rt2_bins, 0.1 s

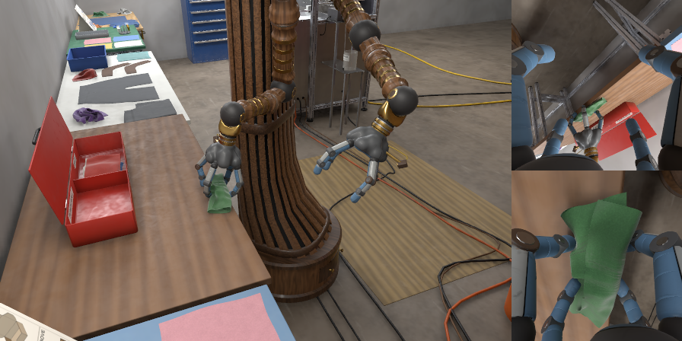R -28 -573 859, -19 -20 -96, 98 2 -20, 85, tips 0 -54 178, 51 1 178, 1 51 177, -51 -1 177. L 406 -546 991, -44 -40 -81, 70 -72 -2, 160, tips 0 89 179, 90 0 179, 0 -90 179, -90 0 179. Base. Camera 643 -1505 1599, -41 76 -51, 89 46 -3

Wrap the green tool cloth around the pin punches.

0 128 128 128 127 128 128 133 128 126 128 132 128 128 128 131 128 125 128 128 128 128 128 128 128 128 47 128 128 128 128 128 128 128 128 128 128 128 128 128 128 128
